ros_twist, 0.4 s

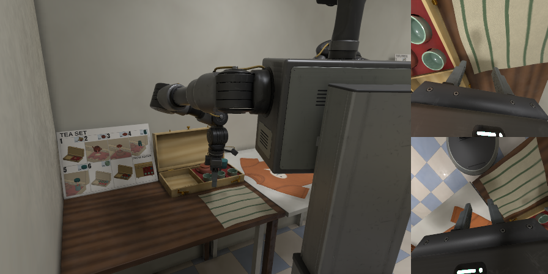R 339 5 205, -9 1 -100, 1 100 0, 36. L 435 263 82, 1 4 -100, -100 6 0, 59. Base. Camera -597 385 619, 95 -7 -31, -7 -100 2

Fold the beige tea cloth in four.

right_twist: {linear: {x: -0.031, y: 0.022, z: -0.132}, angular: {x: 0.04, y: 0.05, z: -1.08}}
right_gripper: {position: 0.036}
left_twist: {linear: {x: -0.236, y: -0.036, z: -0.019}, angular: {x: 0.06, y: -0.01, z: 0.47}}
left_gripper: {position: 0.036}
cmd_vel: {linear: {x: 0.000, y: 0.000}, angular: {z: 0.000}}
